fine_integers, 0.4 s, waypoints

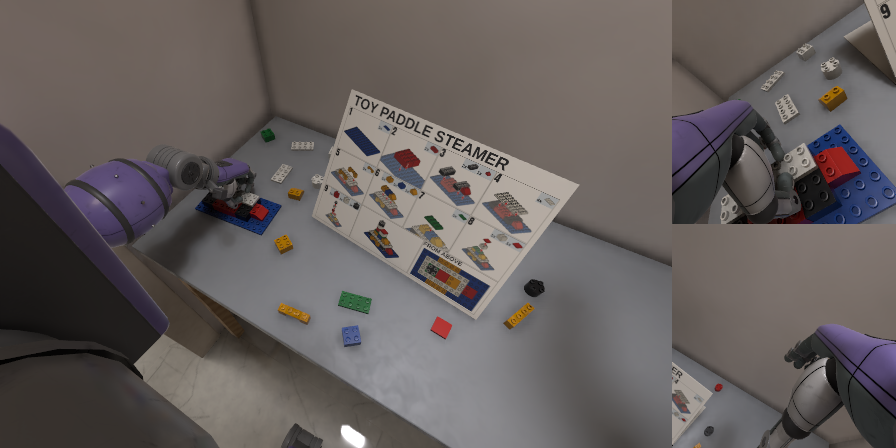R 493 -192 599, 0 0 -100, 100 0 0, 96, tips 15 -12 123, 21 106 124, 4 106 125, -13 107 122. L 438 475 31, 3 0 -100, -99 -10 -3, 8, tips 18 -30 106, 18 -61 108, 7 -44 68, -10 -41 60. Base. Head 30 55. Camera 126 36 614, 50 29 -82, 50 -87 0
49329,-19225,59938,22195,22228,52,9600,1495,-1203,12306,2111,10564,12424,395,10633,12532,-1254,10668,12163,43785,47502,3073,-23168,20977,-318,812,1756,-2953,10617,1840,-6149,10765,659,-4382,6799,-1009,-4142,6022,0,0,0,5244,9592

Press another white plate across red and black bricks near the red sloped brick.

49397,-19169,59913,22196,22229,40,9600,1492,-1200,12307,2112,10562,12425,393,10631,12533,-1256,10666,12164,43320,47601,1204,-23274,21068,-53,0,1753,-3261,10473,1840,-5649,10665,659,-4382,6698,-1009,-4142,5922,2,4,0,5241,9591
